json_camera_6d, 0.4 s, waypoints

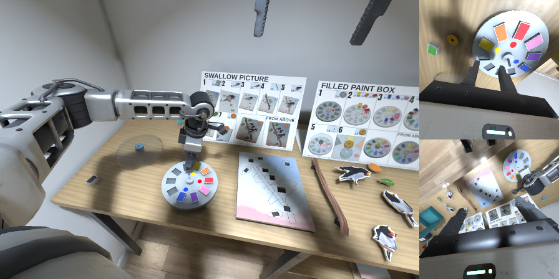R 127 -146 214, 0 74 67, -91 -28 31, 110. L -70 65 558, -23 73 65, 0 66 -75, 42. Base. Head 25 42. Camera 510, 0 -74 -67
{"right": {"position": [0.127, -0.146, 0.214], "rotation": [-0.424, 0.606, -0.673, -0.906, -0.284, 0.314], "gripper": 0.110}, "left": {"position": [-0.070, 0.065, 0.558], "rotation": [0.973, 0.175, 0.149, -0.005, 0.663, -0.748], "gripper": 0.042}, "base": [0.000, 0.000, 0.000], "head": [0.438, 0.733]}

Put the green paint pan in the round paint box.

{"right": {"position": [0.127, -0.146, 0.214], "rotation": [-0.424, 0.606, -0.673, -0.906, -0.284, 0.315], "gripper": 0.110}, "left": {"position": [-0.102, -0.022, 0.667], "rotation": [0.923, 0.279, -0.264, -0.383, 0.618, -0.687], "gripper": 0.042}, "base": [0.000, 0.000, 0.000], "head": [0.437, 0.733]}
